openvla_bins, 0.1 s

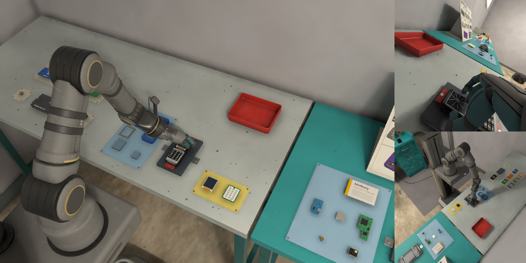R -42 37 1193, 25 36 90, 86 33 -38, 25, tips 13 13 91, 13 65 91, 5 37 63. Base. Camera 962, -7 -64 -77

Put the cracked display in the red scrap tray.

128 128 128 128 128 128 62 128 128 128 129 126 128 128 128 128 128 128 128
